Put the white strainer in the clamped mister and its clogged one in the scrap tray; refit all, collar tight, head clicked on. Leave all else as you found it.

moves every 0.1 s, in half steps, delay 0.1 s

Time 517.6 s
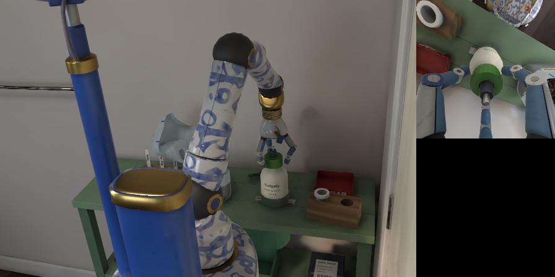C526 R533683569500600500412500548067t500459646i536520646m464521646e506575506

R500500500500610500500
R500500500500610500500
R500500500500610500500
R500500500501610501500
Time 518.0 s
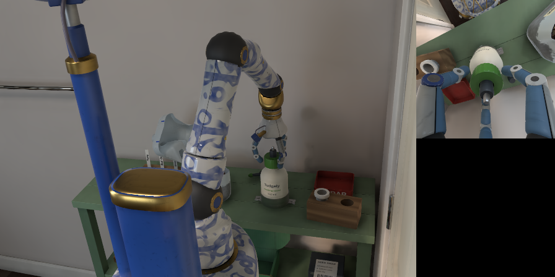C526 R533683569500600500485500599067t500459646i536520646m464521646e501574509

R500500500501612501500
R500498500500612500500
R500498500500610500500
R500500500500610500500
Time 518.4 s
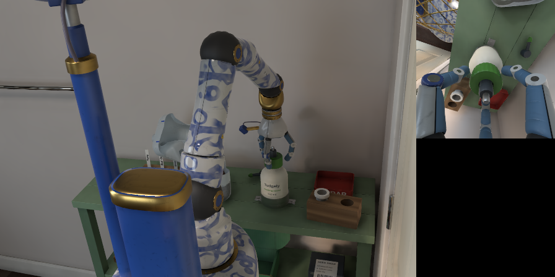C526 R533682569500600500562500578067t500459646i536520646m464521646e498574510

R500500500500610500500
R500500500500610500500
R500500500500610500500
R500500500500612500500
